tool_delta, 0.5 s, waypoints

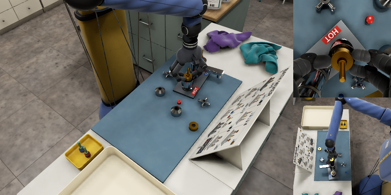R 134 794 830, 0 100 0, -98 0 -22, 32, tips 0 -30 158, 15 25 160, -15 24 160. Camera 885, -5 74 67, 100 7 0

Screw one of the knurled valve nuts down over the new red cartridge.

R500500500500499588483t500508497i500497499m500497498
